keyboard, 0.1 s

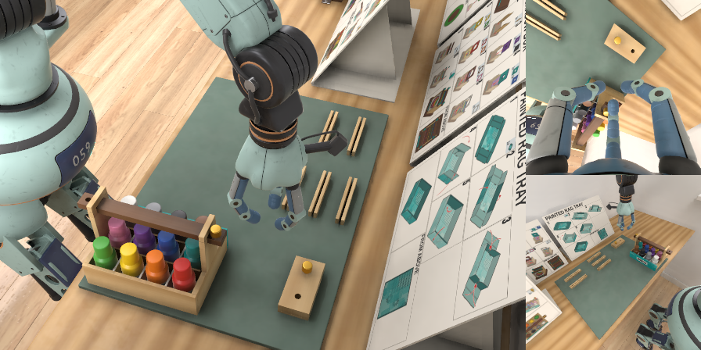R 22 643 553, 0 100 -1, -29 -1 -96, 27, tips 0 -22 147, 19 11 146, -19 11 146. Base. Camera 821, 1 72 70, 100 -2 0

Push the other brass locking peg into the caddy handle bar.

> d19 f8 w1
